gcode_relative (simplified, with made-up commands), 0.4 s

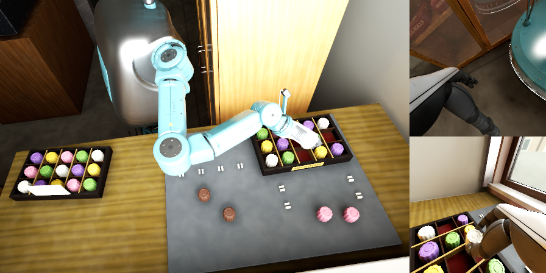R 407 -572 921, 51 19 -84, 35 -94 1, 19, tips 15 23 124, 15 70 125, 7 43 67. L 40 350 362, -34 0 -94, -94 0 34, 96, tips 15 12 123, 21 -106 124, 4 -106 125. Base. Camera -64 -896 1642, 20 55 -81, 91 -42 -6

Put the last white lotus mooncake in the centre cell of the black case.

T1 G91 G1 X3.5 Y29.9 Z-8.7 A0.0 B0.1 C7.0 S3.8
